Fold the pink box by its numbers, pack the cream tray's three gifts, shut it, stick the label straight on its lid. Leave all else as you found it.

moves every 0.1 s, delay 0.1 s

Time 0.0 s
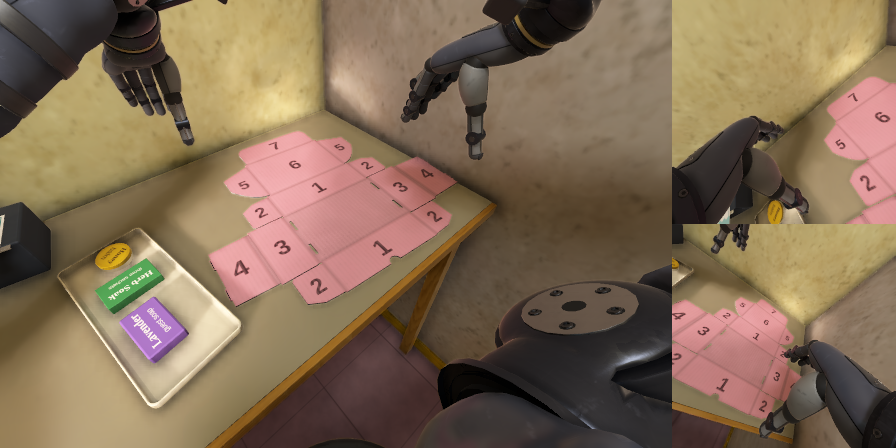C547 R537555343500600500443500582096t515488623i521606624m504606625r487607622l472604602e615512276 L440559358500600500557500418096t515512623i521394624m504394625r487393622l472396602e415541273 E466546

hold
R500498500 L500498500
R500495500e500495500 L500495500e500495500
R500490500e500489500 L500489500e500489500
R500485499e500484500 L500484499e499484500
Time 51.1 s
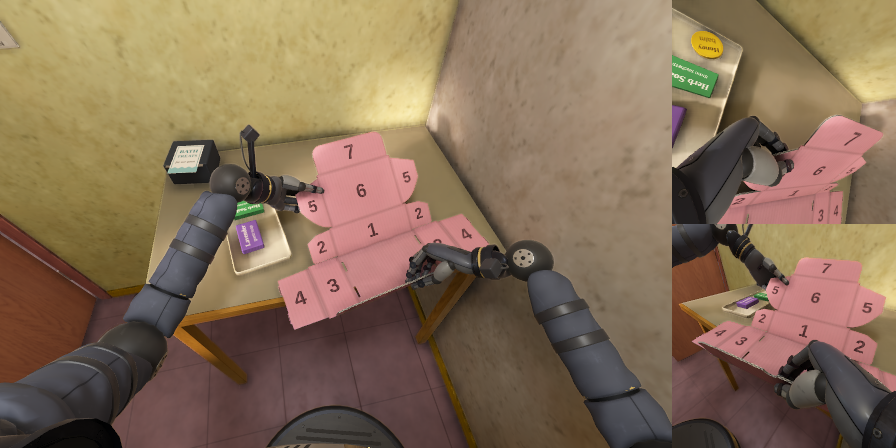C553 R544653326448581474447493585000t515541624i521553625m504554625r488553622l473550609e603622242 L490634375594531514533430437000t515460624i519448624m505449626r488450621l472451609e430624278 E503552

R502502495510502504500 L512484480515499503500t503468483i501516492m500512493l499500500e500512476
R502502493512502505500 L515481475518499503500
R502502492513502505500 L516481474518500503500
R502503494512502505500 L516484475518501503500t502466482i501514493m497510494r500502499
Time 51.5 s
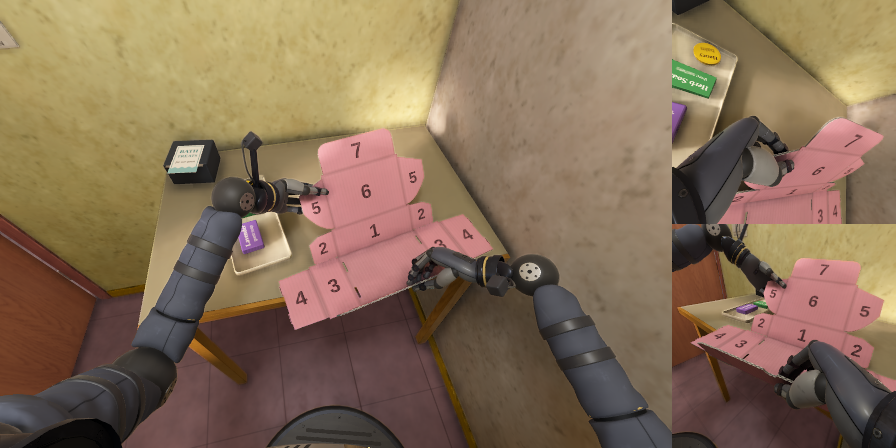C553 R545654324443581488450478584000t515541624i521553625m504554624r488553622l473550609e602624233 L495627367592532522537446424000t516461624i519450624m508449625r488450621l472451609e430629267 E503552

R502503495511502505500 L515488476518503504500
R501503495510502504500 L513491476518504504500l501500500
R500504495510501504500t503531484i499481491m501493497l500499500 L513494475517505505500
R500504496510501504500 L513496475517505505500t503467483i502516492m499511494
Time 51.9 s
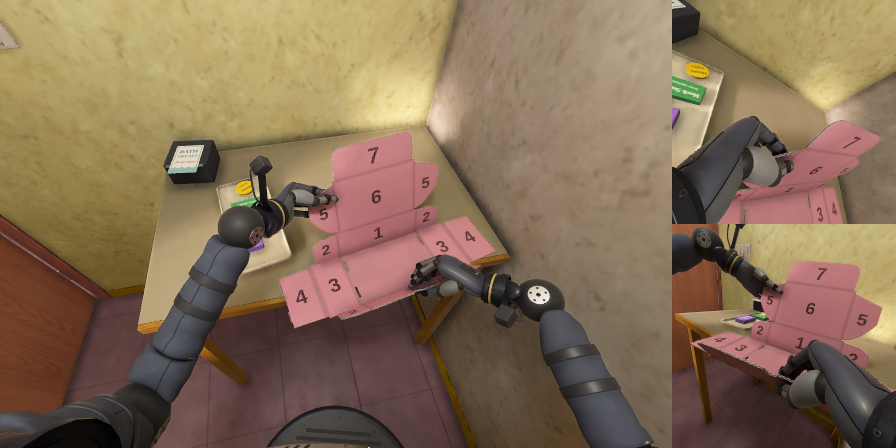C553 R546655322437578503455460580000t515541624i521553625m504554624r488553622l473550609e598626225 L500622357591532527536472411000t515461624i517449624m506449625r487450621l472451609e429632256 E503552

R500504496509502503500 L513498475517505505500
R500504496507502502500 L514500475517505506500i501515493m501512494l500501499
R500503497505501502500 L514502475517504506500i498512494m503512493
R500503498503500502500 L513505474517503506500
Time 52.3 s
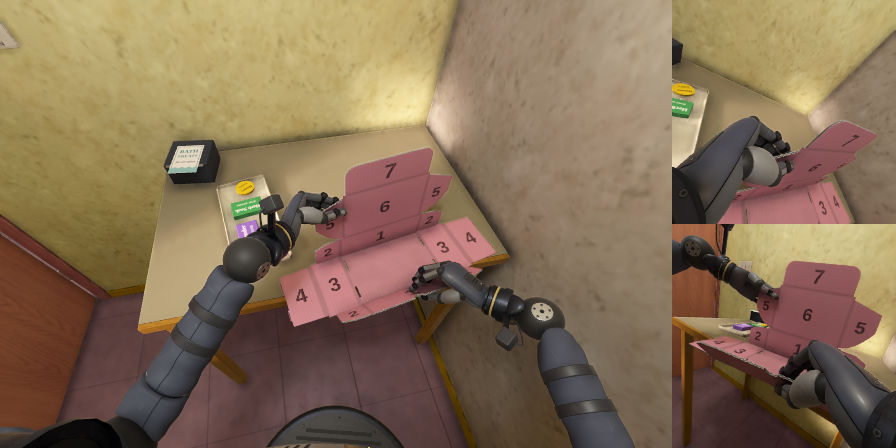C553 R546655321434574514458448575000t515541624i520553625m504554625r488553622l472550609e593627220 L505620347590534529531499405000t515461624i519449624m506449625r487450621l472451609e427633245 E503552

L512507474517502506500i501515493m499511494r500502499
R499502499500501500500 L512509474517501506500i499514494m503513493
R499502499500501500500 L512511474517501507500
L511514475516501507500i501515493r500501500l499500500
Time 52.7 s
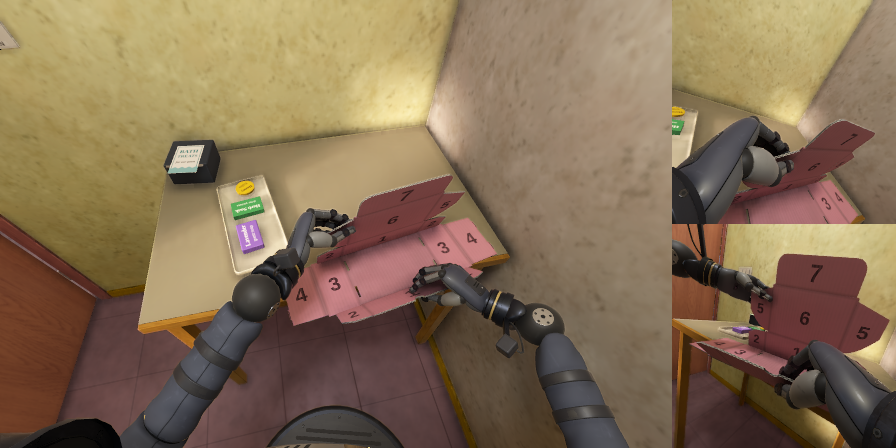C553 R546655321433573517460446574000t515541624i520553625m504554625r488553622l472551609e592628219 L509622337587533537528528408000t514461624i518449624m502449625r487450621l472451609e430634231 E503552

L510517477516500507500t503467483i503516492m504514492
L509520478516500507500
L509522479516500507500
L508522480516499507500
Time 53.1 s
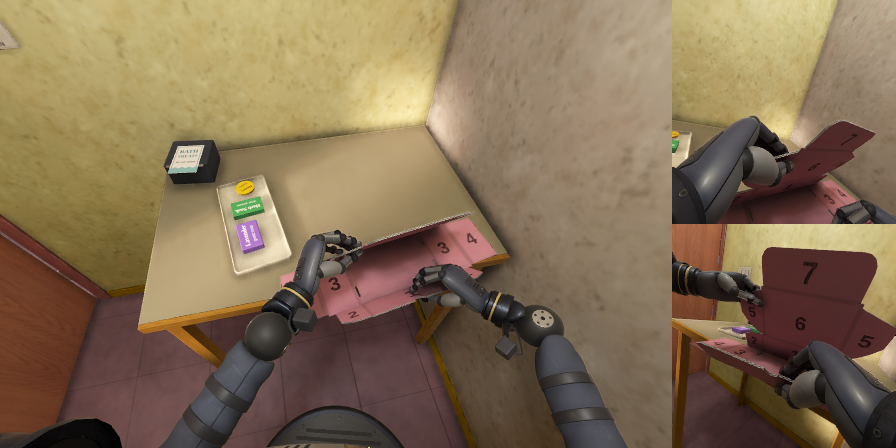C553 R546656321433572517460445573000t515541624i520553625m504554625r488554622l472551609e592628219 L512627327583532545524553419000t514461624i518449624m503449625r487449621l471451609e436632218 E503552

L507522482515499507500i501515493
L506519487512500506500
L504513492508500504500t502467483i499513494l499501500
L502508496i496509495
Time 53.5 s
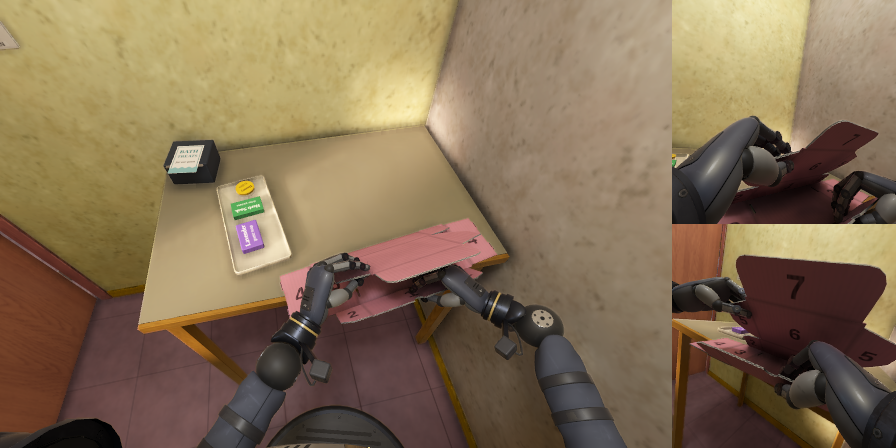C553 R546655321433572517460445573000t515541624i520553625m504554625r488553622l472551609e592628219 L515633320580529553519571432000t515461624i524450624m503449625r487449621l471451609e442631211 E503552

hold
Rr500497499l501498499 Lt502467483i500514494l500501500
hold
R500501501 L500502503497500500500i498512494m502515491l501501500
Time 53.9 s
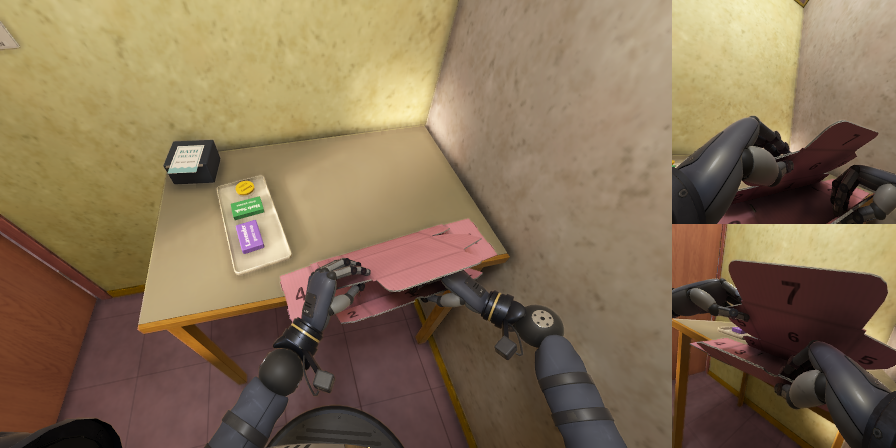C553 R546655321433572517460445574000t515541624i520553625m504554625r487553622l472550609e592628219 L515633319580528554519573434000t514461624i523449624m503449625r487449622l471451609e442631210 E503552

R500500502495500499500 L497496511491500498500i496511495
R499499503492500497500 L494490519484499497500t501467483m501514492
R499499504491500497500 L493488523481498497500i499513494m500512493
R500499504490499497500 L493488524481497497500
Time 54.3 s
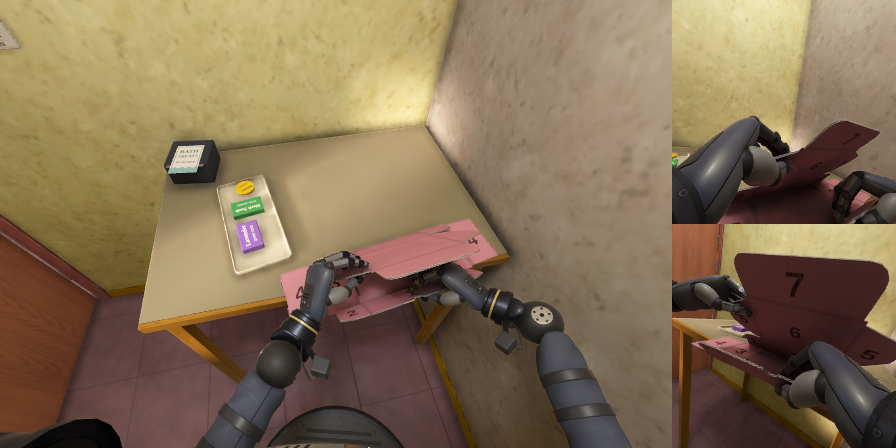C553 R545655321435575512458452577000t515541624i520553625m504554625r487553622l473550609e595626221 L513629324580533550522562425000t515461624i520449624m506449625r487449622l471451610e438632216 E503552

R500499504490499497500 L493489523480497497500m499511494l501501499
R500499505490499497500 L493490523480498497500
R500499505490500496500 L492491524481498497500
R500499505489500496500 L492492524481498498500m499513493r501503499e494504539
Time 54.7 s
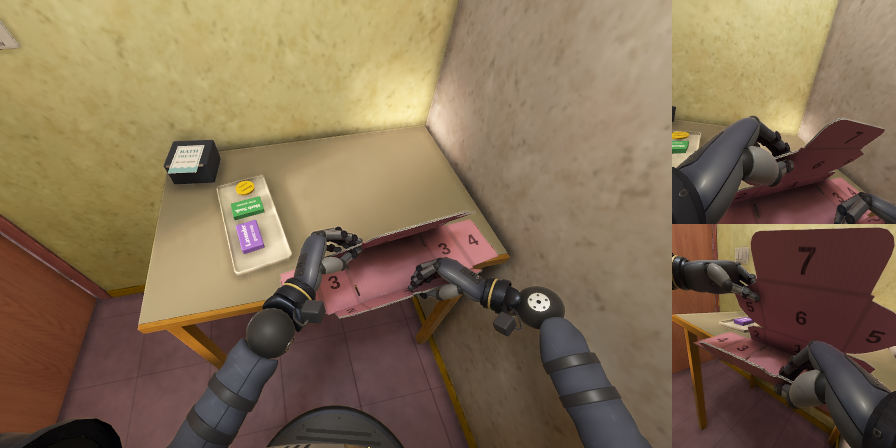C553 R545654322438579500455464582000t515541624i520553625m504554625r487553622l473550609e600625227 L510624333580541543527538412000t515461624i521449624m506448625r487448622l471450609e436634227 E503552

R500499505489500496500 L492495525481499498500e488501545
R500499505488500496500 L492498526481500497500m498510494r501504499l502502499e484498549
R499499506487500496500 L491500528481500497500m496508496e488495548
R499499506487500496500 L492501528481500498500
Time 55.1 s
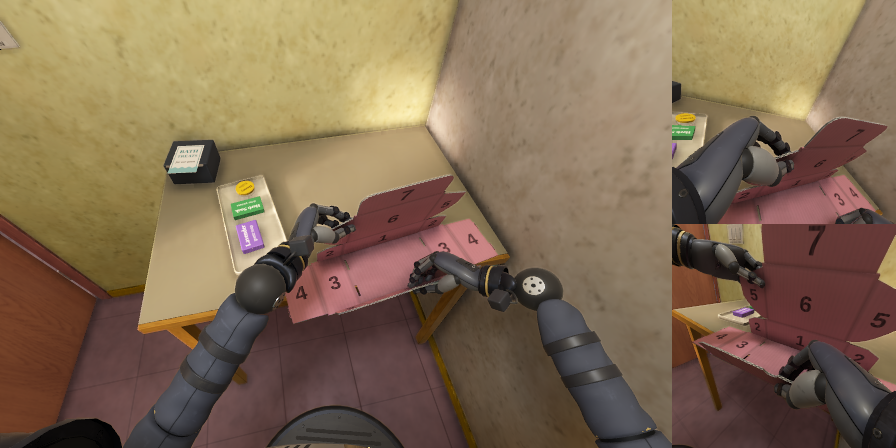C553 R545654324443581488454481587000t515541624i520553625m504554625r487553622l473550609e603623234 L507621343582547532530512405000t515461624i522449624m507448625r487448622l472451609e431634247 E503552

R499499506487500496500 L492503528480500499500m499512493r501505498
R499499506488501496500 L492503526481500498500t500477490i499510496m500510495r500503498l501501500
R499500505490501496500 L494502522485500498500t500493498i500503499m499503499r500501500
R500500504493500497500 L496501516489501499500t500501500i500499500m499499500r500499500l500499500
